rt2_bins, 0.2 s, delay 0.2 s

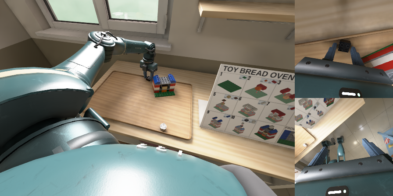R 396 -264 329, 0 0 -100, 0 -100 0, 110. L 570 442 27, 0 -1 -100, 2 -100 1, 44. Base. Head 40 48. Camera 90 51 496, 52 43 -74, 64 -77 0

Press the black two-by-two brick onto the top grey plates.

0 128 128 128 128 128 128 0 128 128 128 128 128 128 203 128 128 128 128 128
